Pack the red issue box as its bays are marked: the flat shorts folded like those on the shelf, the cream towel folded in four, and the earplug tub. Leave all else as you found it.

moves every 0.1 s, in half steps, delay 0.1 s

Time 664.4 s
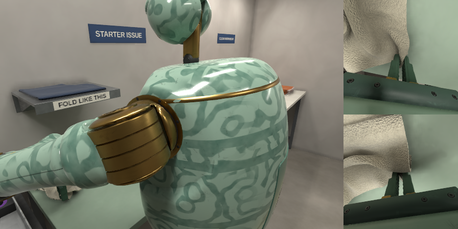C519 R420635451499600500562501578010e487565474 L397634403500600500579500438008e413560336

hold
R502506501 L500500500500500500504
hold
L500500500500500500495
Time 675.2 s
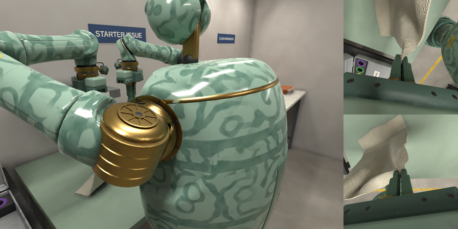C519 R458554454500600500549500587005e514513498 L435553406500600500585500448003e415503337

R503466499e514442490 L503468499e513456494
R503454499e515432488 L503454499502498501500e515448493
R503448499e513432488 L503448499e515446493
R501450498e512436490 L501450498e515448495
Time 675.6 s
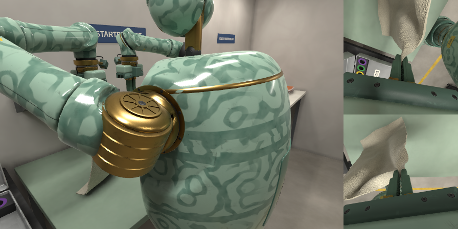C519 R459548454500600500549500587005e516504496 L435547406500600500585500448003e417495337

R501454498e510444491 L500456500e511452498
R500456500e510446491 L500456500e511454498
R500458500e507450492 L500458500e510456497
R501458498e507450492 L503460499e509458499
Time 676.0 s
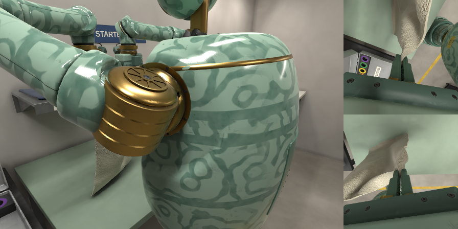C519 R459537454500600500549500587005e518491494 L435537406500600500586500448003e420485336

R501460498e507450492 L503460499e509458499
R500462500e507454494 L500462500e507462498
R500460500e507454494 L500460500e507460498
R500462500e507454494 L500462500e507460498
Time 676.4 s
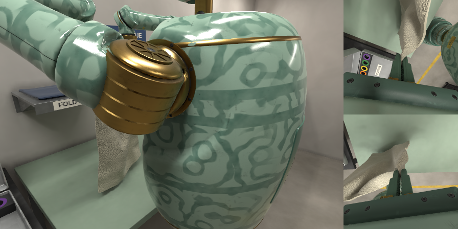C519 R458529454500600500549500587005e520481492 L435528406500600500586500448003e422476335

R500462500e505454493 L500462500e507460498
R500462500e505454493 L500462500e504462500
R500464500e504452495 L500464500e504462500
R500474500e503458497 L500474500e503466499
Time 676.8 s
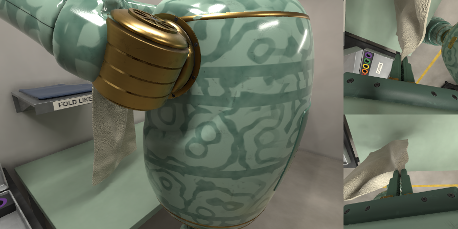C519 R458520454500600500549500587005e521468490 L435519406500600500586500448003e423465335

R501486498e501474496 L500486500
Re501490498
hold
hold
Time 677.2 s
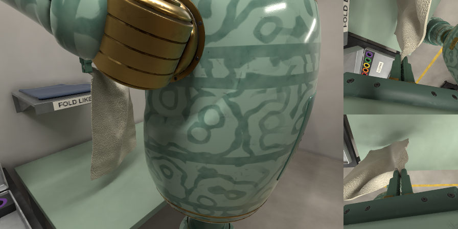C519 R458518454500600500549500587005e521465490 L435517406500600500586500448003e423463335

L501498498
hold
hold
B500498499
